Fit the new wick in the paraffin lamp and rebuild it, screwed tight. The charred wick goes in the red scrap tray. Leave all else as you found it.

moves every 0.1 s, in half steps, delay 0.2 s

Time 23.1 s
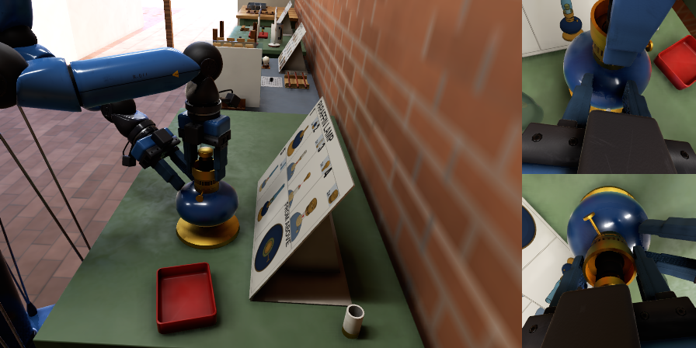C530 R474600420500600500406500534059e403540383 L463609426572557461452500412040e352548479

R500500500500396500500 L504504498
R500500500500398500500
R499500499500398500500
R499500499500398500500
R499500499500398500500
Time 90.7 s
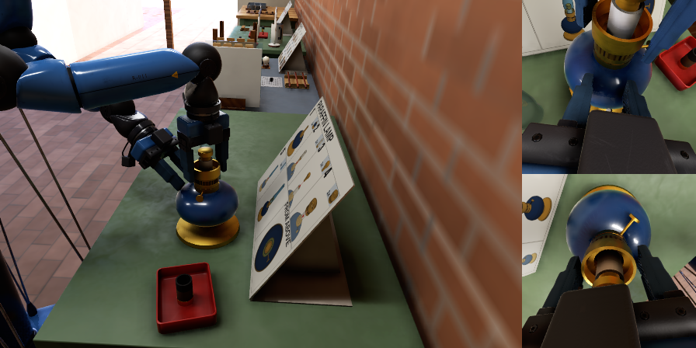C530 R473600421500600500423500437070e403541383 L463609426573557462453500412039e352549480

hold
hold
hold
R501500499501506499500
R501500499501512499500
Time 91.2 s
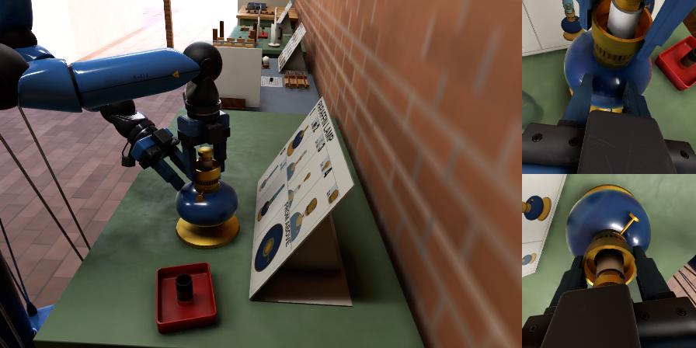C530 R473600421500600499423500437059e403541383 L463609426573557462453500412040e352549480

R501500499500512500500
R501500499500508500500
hold
hold
R501500499500510500500
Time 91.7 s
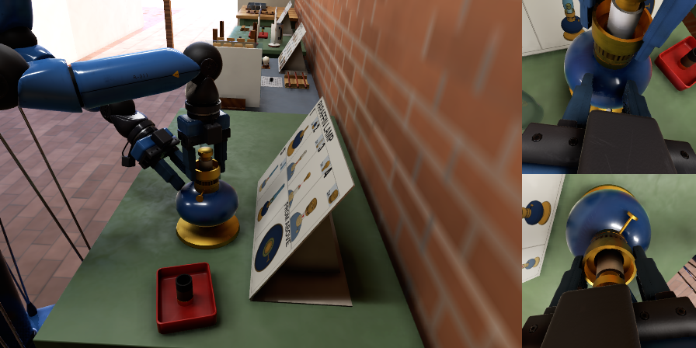C530 R473600421500600500419500442059e403541383 L463609426572557462453500412040e352549480

R501500499500516500500
R501500499500512500500
hold
hold
R501500499500510500500
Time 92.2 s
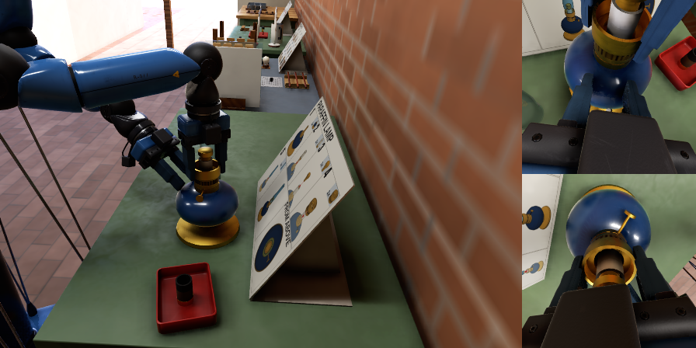C530 R473600421500600500415500447059e403541383 L463609426572557462453500412040e352549480

R501500499500516500500
R501500499501512499500
hold
R500500497500504500500
hold
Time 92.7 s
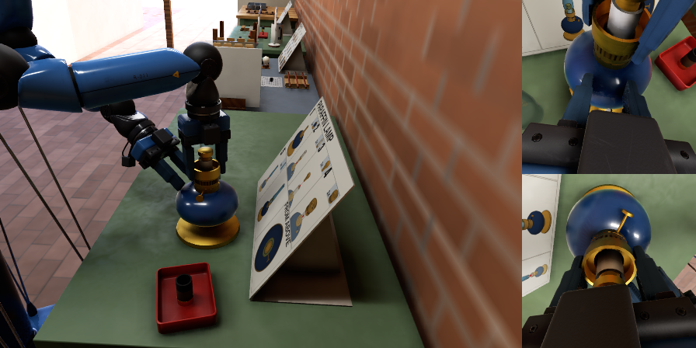C530 R473600421500600500412500453059e403541383 L463609426572557462453500412040e352549480

R501500499500502500517
hold
hold
hold
hold
hold
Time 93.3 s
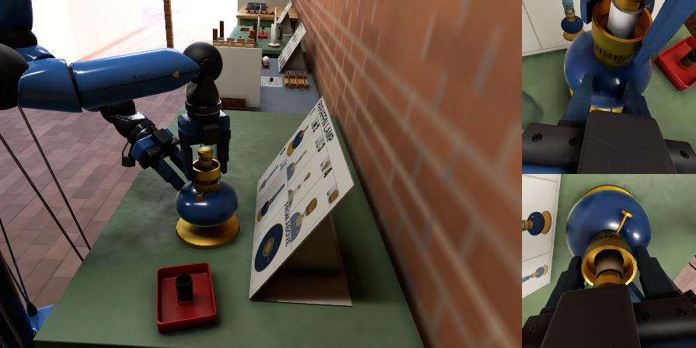C530 R473600421500600500411500454073e403541383 L463609426572557462453500412039e352549480

R500498500
R500480500 L501500501
R500458500 L497496503
R500434500 L490486507
R500420500501496499518 L482482513500498500540
R496436499507468484500 L467492529502488504540
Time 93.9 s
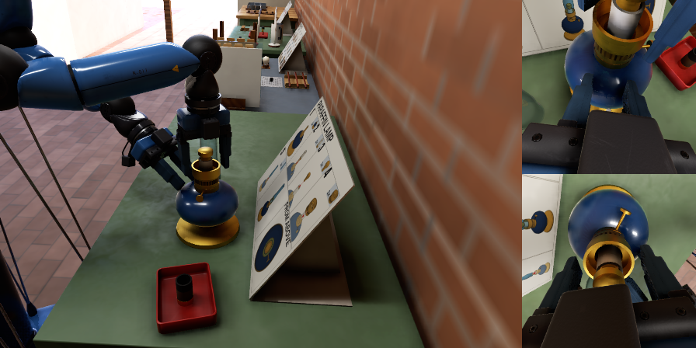C530 R473596421500600500411500454076e403541383 L463609427572557462453500411040e351549480

R489464495512438470500 L457508548502476507540
R476484488509424462500 L458528573500464506540
R468492484504422457500 L467544593501458501540
R461504480499422455500 L487552601501456496530
R457516476493424452500 L504552598501458493500
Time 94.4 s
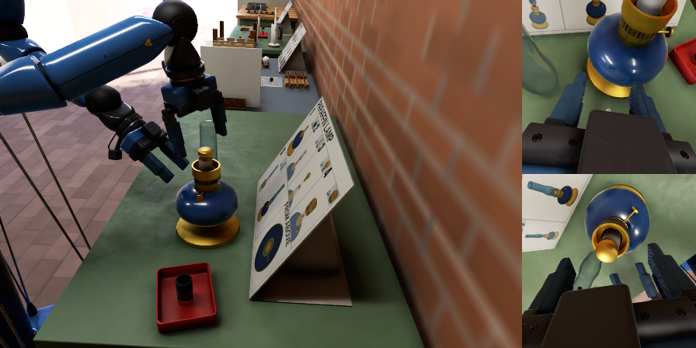C530 R471582420518598509437519425094e393546378 L454610438575561475469499405063e343545484

R453530472489426448500 L511540573500470494500
R450538469484430447500 L510524548500480497500
R445542468480436445500 L508510524
R444542469477442448500 L502502507501496499500
R455534474482458461500 L499500501
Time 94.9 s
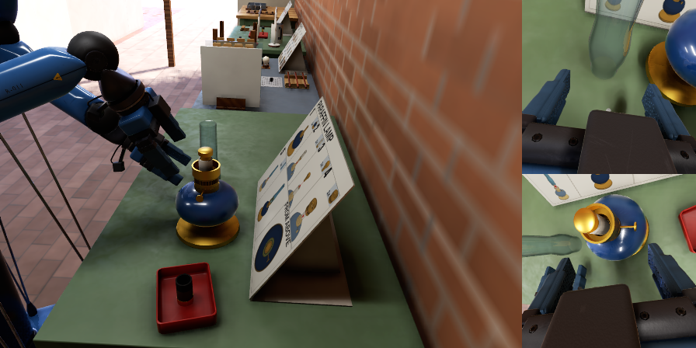C530 R459587413548584526512523403094e361552361 L454621459582558499499500400093e341545480

R471524484488476475500
R487512493495490487500
hold
R501500499500500500500
R500500500
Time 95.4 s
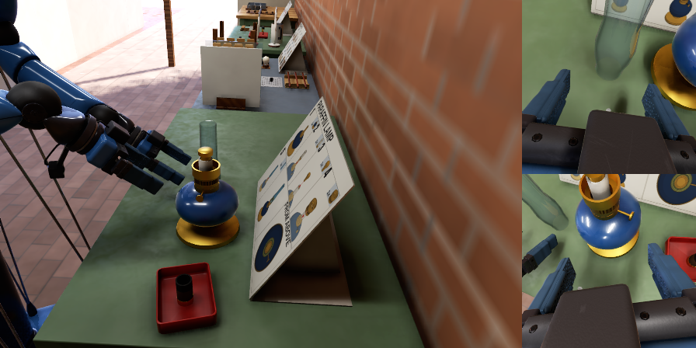C530 R449595408562570534548500412094e342548350 L454621460582557501501500400093e342546480

hold
hold
R500500500
L501500499
R501500499
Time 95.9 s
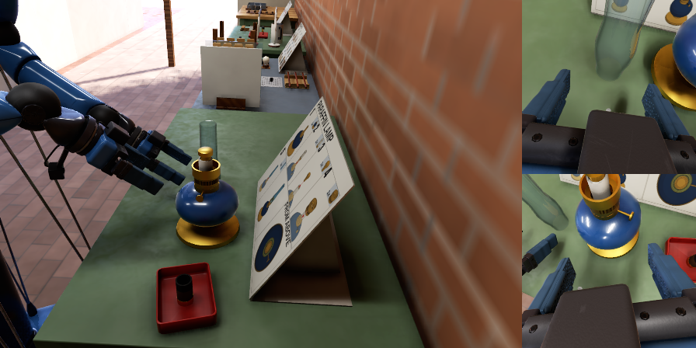C530 R449595408563570534548500412094e342548350 L454622460582557501501500400093e342546480

hold
R500500500
hold
L506502500
L517504500
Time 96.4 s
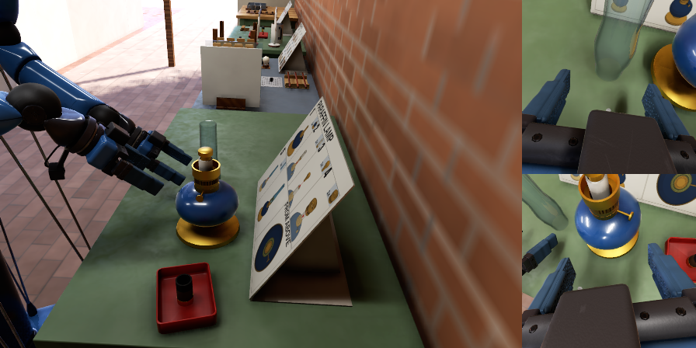C530 R449595407562570534548500412094e342548350 L455622460582557501501500400093e342546480

L534506499
L548508499
L555512500
L557512501
L547508500
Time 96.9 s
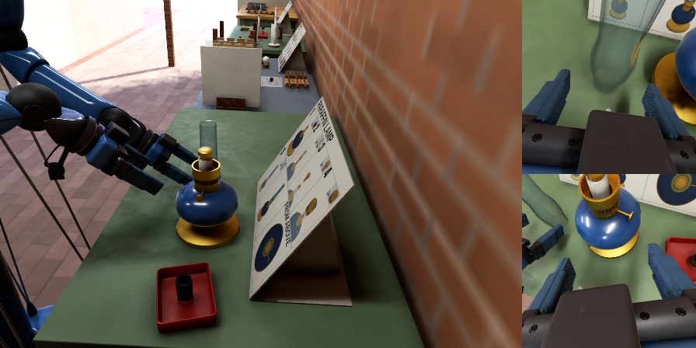C530 R449595407562570534548500412094e342548350 L463623460582557501501500400093e347548477

L531506499
L517504500
hold
hold
hold
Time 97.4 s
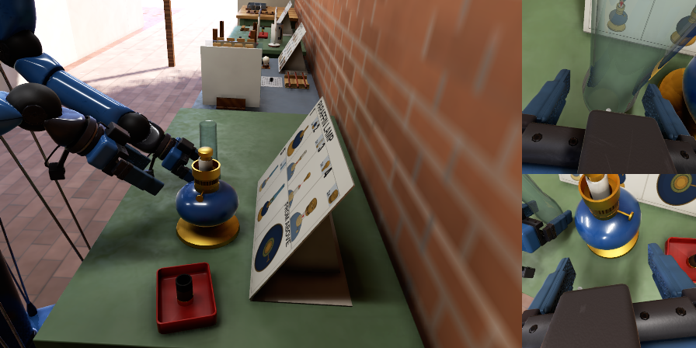C530 R449595407562570534548500412094e342548350 L472625460582557501501500400093e357550473

L500498500500500500460
L500500500500500500460
L500500500500500500460
hold
L500498500500500500468
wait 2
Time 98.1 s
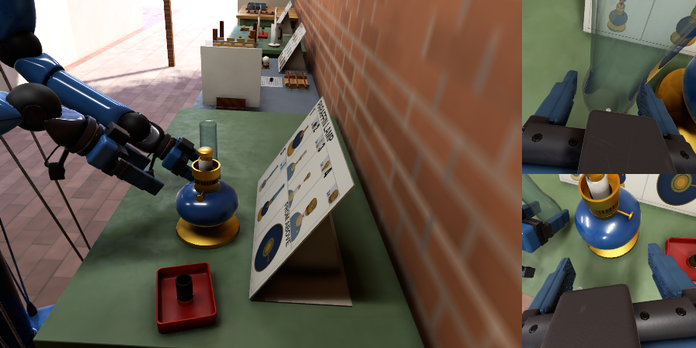C530 R449595407562570534548500412094e342548350 L472625459582557501501500400070e357550473

L500500500
hold
L500500500500500500504
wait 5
L500480500
L500460500
L500440500
L500426500
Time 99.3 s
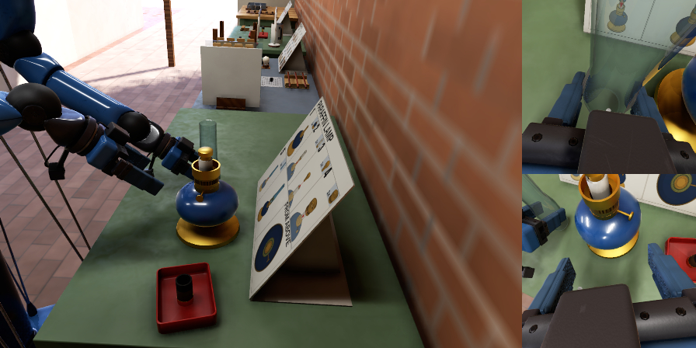C530 R449595407562570534548500412094e342548350 L472624460582557501501500400059e356550474

L500418500
L500414500
L500412500
L500412497500504500500
L504414479500520503500
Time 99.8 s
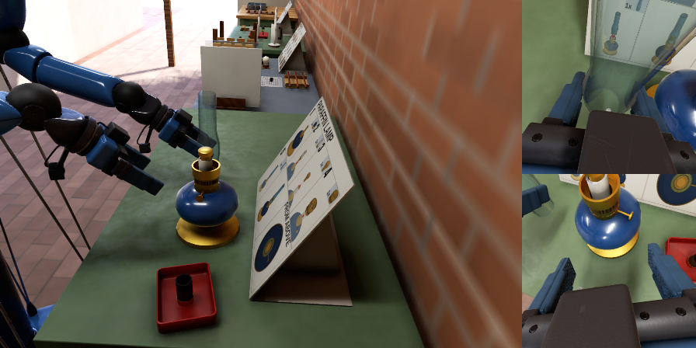C530 R449595407562570534548500412094e342548350 L472604459582557501501500400059e349548475

L505414460499536507500
L505416433499542507500
L509422406500544503500
L512436385499542499500
L516454375497540497500
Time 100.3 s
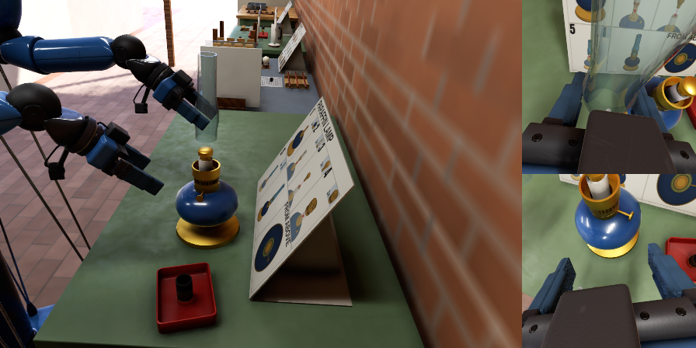C530 R449595407562570534548500412094e342548350 L472581451578561483479499402059e348548474

L514476386498540496500
L510494411497538494500
L506504445497528494500
L504508479
L500508497
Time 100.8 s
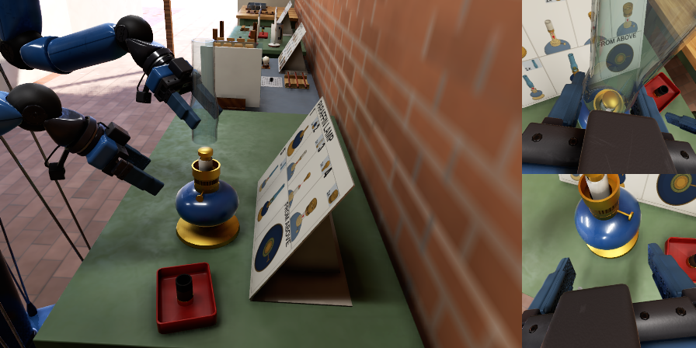C530 R449595407562571534548500412094e342548350 L475570422568558455445500417059e361551474

hold
hold
hold
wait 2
L501500499
hold
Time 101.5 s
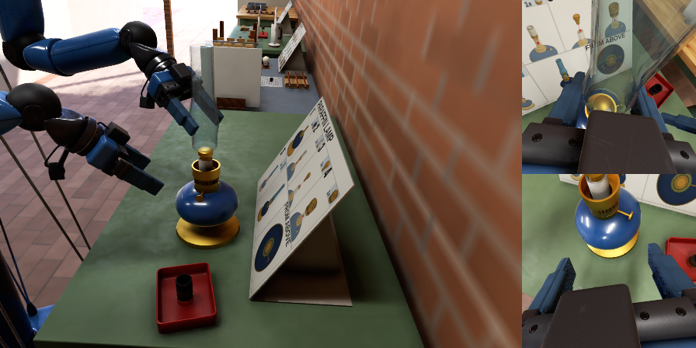C530 R449595407562570534548500412094e342548350 L476572419566557451440500420059e362551474

hold
L499500501
L499508501
L500520500
L500532500
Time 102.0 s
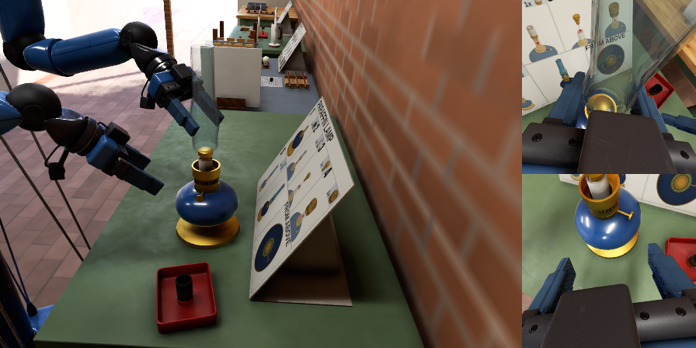C530 R449595407562570534548500412094e342548350 L476572419566557451440500420059e363551474

L500538500
L499532501
L499520501
L500508500
L500502500
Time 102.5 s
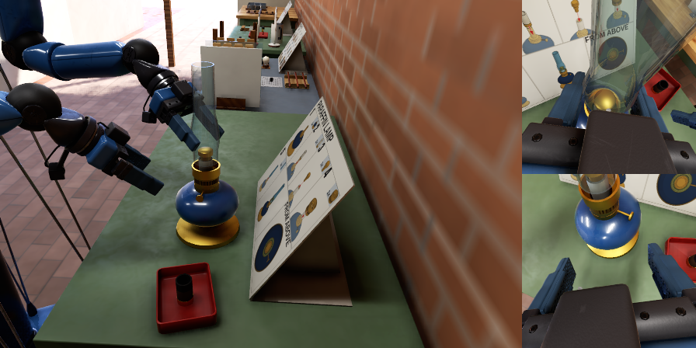C530 R449595407562570534548500412094e342548350 L476580419566557451440500420059e362551474

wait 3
L500500500499500499500
L500502500
L497506500
L497508500
L500508500
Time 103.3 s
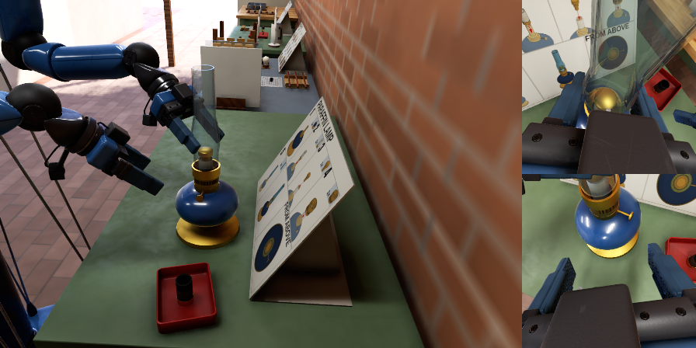C530 R449595407562570534548500412094e342548350 L476582419566557451440500420059e362551474

L500508500
L500508500
L500510500
L500508500
L500508500
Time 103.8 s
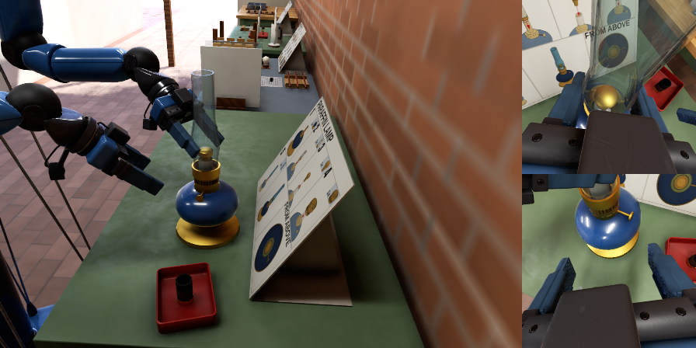C530 R449595407562570534548500412094e342548350 L476584419566557451440500420059e361551474

L500508500
L500506500
hold
hold
L499500501501500499531
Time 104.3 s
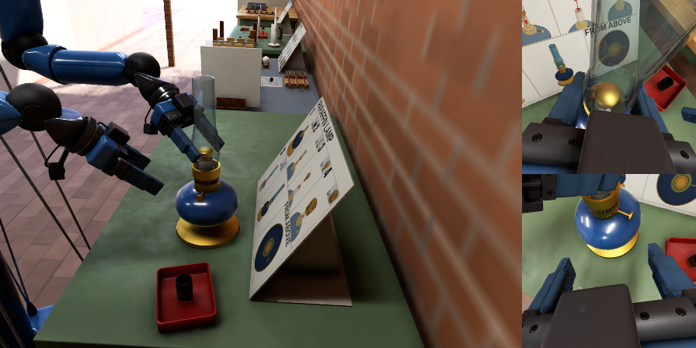C530 R449595407562570534548500412094e342548350 L476586419566557451440500420059e362551474

hold
hold
hold
hold
hold
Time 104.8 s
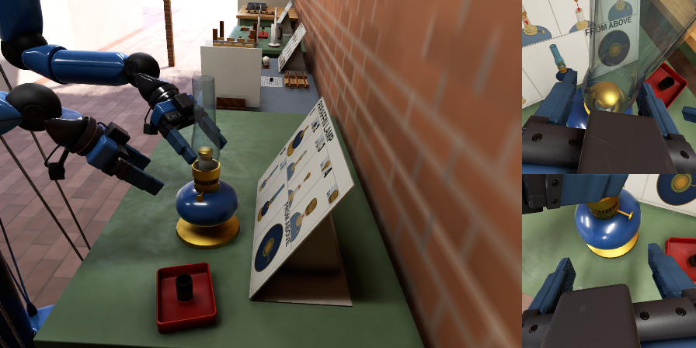C530 R449595407562570534548500412094e342548350 L476587419567556451440501420084e361551474

R490494493 L493498504
R471484484 L481494512
R460478478 L464490524
R460478478 L449486537
R470482485 L436478544
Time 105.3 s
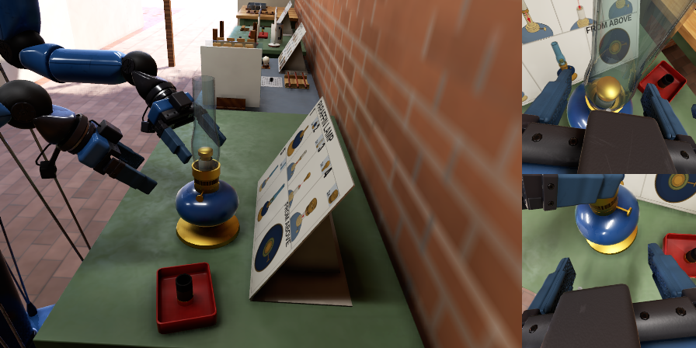C530 R445593405562571534548500412094e339547349 L473586421566557451440501420090e359551475

L428464550
R499498499 L435462548
L454470537
L475482520
hold
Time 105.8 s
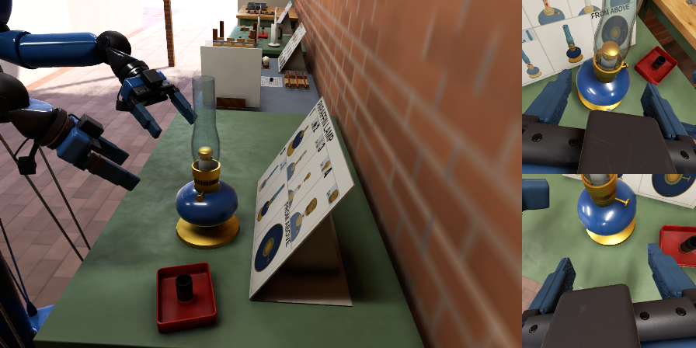C530 R440590403563570534548500412094e333544346 L456578434567556451440501420090e340545476

hold
hold
hold
hold
hold
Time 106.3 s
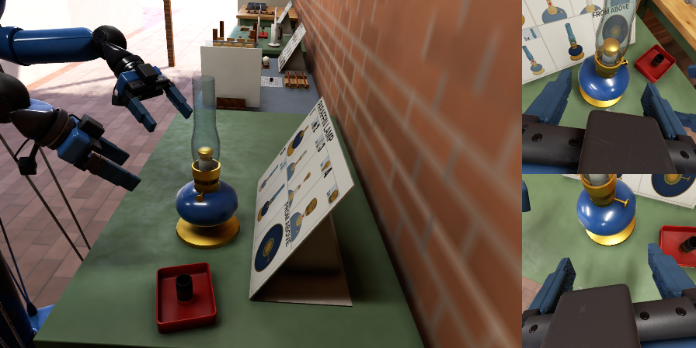C530 R440590402562570534548500412094e333544346 L454577435567556451440501420090e336544475

hold
R500500500
hold
hold
hold
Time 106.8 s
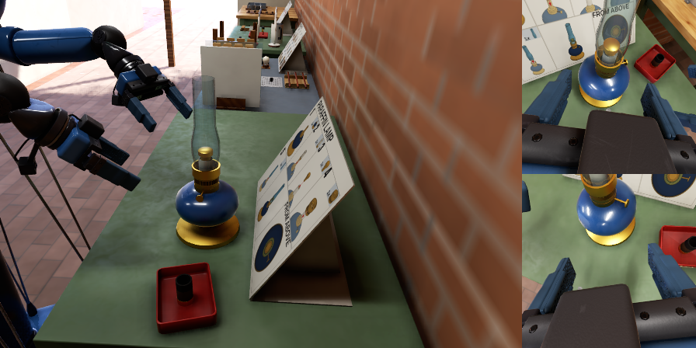C530 R440590403562570534548500412094e333544346 L454577435567556451440501420090e336544475

done
